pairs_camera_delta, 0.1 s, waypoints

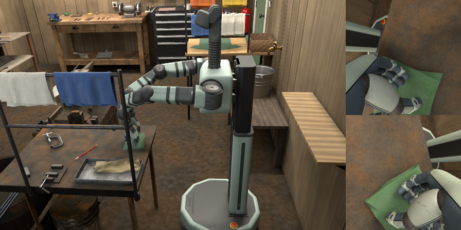R -258 114 1843, -40 89 20, 89 33 30, 34, tips 12 17 105, 18 63 105, 3 63 105, -11 63 102. L -256 159 1758, -34 62 71, -85 -52 5, 34, tips 12 -16 104, 18 -62 105, 3 -63 105, -11 -63 102. Base. Camera 1724, -4 -88 -47

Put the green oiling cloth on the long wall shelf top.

R: position x=+1 y=+0 z=+0 rotation rx=+0.0 ry=-0.2 rz=+0.2 grip=+1 thumb thumb_x=+0 thumb_y=+0 thumb_z=+0 index index_x=+0 index_y=+0 index_z=+0 middle middle_x=+0 middle_y=+0 middle_z=+0 ring ring_x=+0 ring_y=+0 ring_z=+0 | L: position x=+0 y=+0 z=+0 rotation rx=+0.2 ry=-0.4 rz=+0.6 grip=+1 thumb thumb_x=+0 thumb_y=+0 thumb_z=+0 index index_x=+0 index_y=+0 index_z=+0 middle middle_x=+0 middle_y=+0 middle_z=+0 ring ring_x=+0 ring_y=+0 ring_z=+0 | base forward=+0 left=+0 turn_left=+0.0
